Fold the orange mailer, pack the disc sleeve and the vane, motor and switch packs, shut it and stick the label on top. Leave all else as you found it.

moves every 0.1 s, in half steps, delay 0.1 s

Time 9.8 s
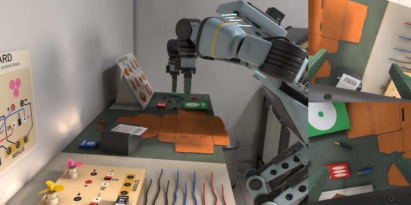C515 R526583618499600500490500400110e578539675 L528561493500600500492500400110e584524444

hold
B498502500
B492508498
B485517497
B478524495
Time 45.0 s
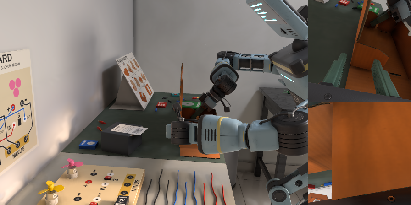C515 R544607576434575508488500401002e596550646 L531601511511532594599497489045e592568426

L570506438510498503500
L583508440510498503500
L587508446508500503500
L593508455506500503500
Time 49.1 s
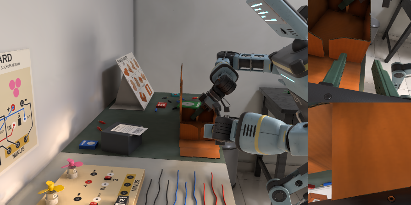C515 R544607576434575508488500401002e596550646 L561603511510542590599500488045e609565410

hold
L498502500
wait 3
L491488477500504516460
L482474456503510534460
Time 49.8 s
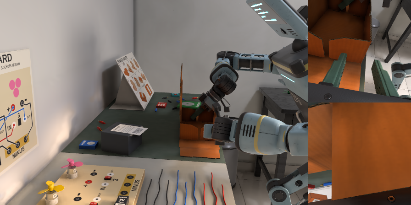C515 R544607576434575508488500401002e596550646 L561603511510542590599500488045e609565410

L474468445502514546463
L470468444503514554500
L466470446502514556500
L465474448500514559500
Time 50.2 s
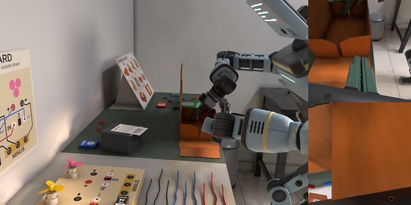C515 R544607576434575507488500401002e596550646 L555596498503544590591537479000e616561405

L465476452498514559500
L463480453494514559500e515482490
L464484455490514560500
L464488458488512560500
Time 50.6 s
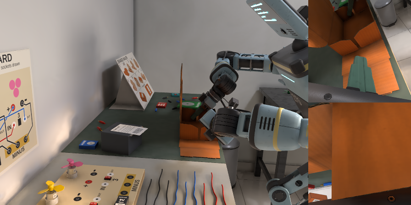C515 R544607576434575507488500401002e596550646 L548592489495546589568567470000e618559404

R500506500494502503500 L465496462484514559500
R500504500488502504500 L465500464480514557500
R500504502484500504500 L467508468477516556500
R500504502482500504500 L470518472475516554500
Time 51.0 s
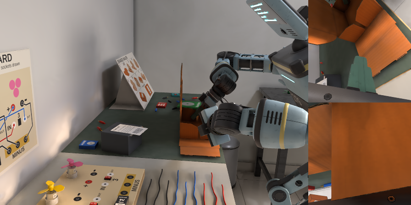C515 R544607577434575504488495401002e598551649 L540590479481552583524584452000e620558403

R500504502482500502500 L475534483474516544500
R500504500484500502500 L483548492476514532500
R500504500 L491562507486508516500
L498568518
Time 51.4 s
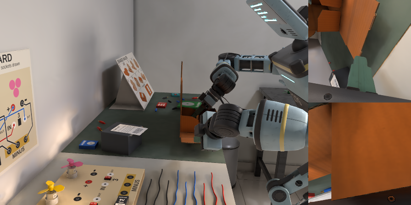C515 R544607577433574496488484402002e601553653 L535598476474560576494577437000e619560404

L502554530
L505532538
L506512544
L506502542e485500508
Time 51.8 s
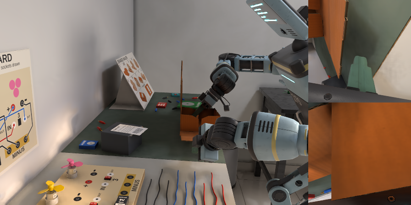C515 R544607577433574496488484402002e601553653 L536608482474560575493577436000e617563405

R500504498506500501500 L502482530
R500506498514500500500 L500464518
R499506496516500500500 L501458508
R499506496516500500500 L501456506
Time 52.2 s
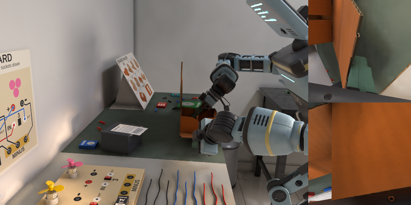C515 R544607577433574500489490401002e599552650 L537603489474560575494577436000e615562406

R499506496516502500500 L501454520502498502500
R500506498512502500500e487490480 L503456538506498501500
R500506498 L505460552510498501500
L506470558510498501515
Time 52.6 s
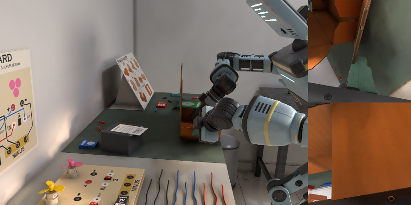C515 R544607576434575507489499401002e597550646 L537595493473559576494578438000e614560406

L508480561508498501500
L506488562506498501524
L506500562504496501500
L506510562501496504519e470504520
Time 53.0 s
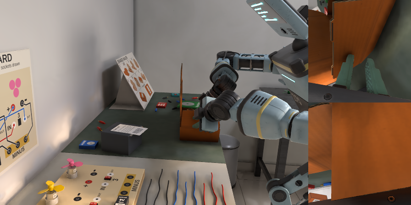C515 R544607576434575508488499401002e596550646 L538590508470553579494582443031e608562410

L508518559491496505500e463498525
L508522555483494506514
L506526548471492510500
L505524538463494511503
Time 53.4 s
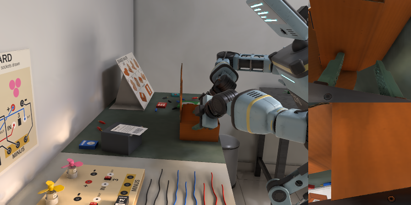C515 R544607576434575507488499401002e597550646 L539593518466557575494578438059e602562414

R500506500502500502500 L501520522459494512500
L499516510457494512497
L499514504455496512500
L499514504455496512496
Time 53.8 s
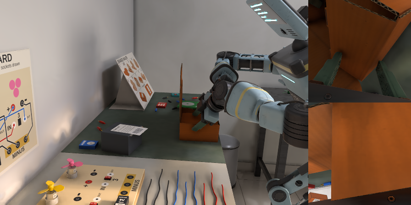C515 R544607576434575508488500401002e596550646 L540597524456573551491553416059e590559425

L498514502457496512500
L500514500457496514497
L500516498458496516500
L499518496459498514496e467482557
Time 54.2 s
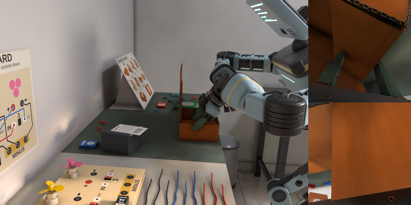C515 R544607576434575508488500401002e596550645 L540599525446580525489523403053e581556437

L499534492467500507500
L498550488474500500490
L498548488477498493500
L499536492480500489491
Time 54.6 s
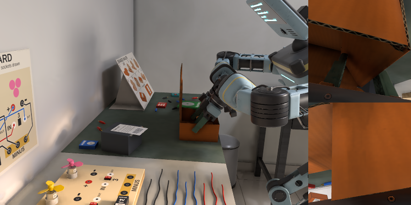C515 R544607576434575508488500401002e596550646 L540606523443582506489500401040e577556445

L498518488493500491500
L498508488503500495482
L498504484506498497500
L498502484506498497490
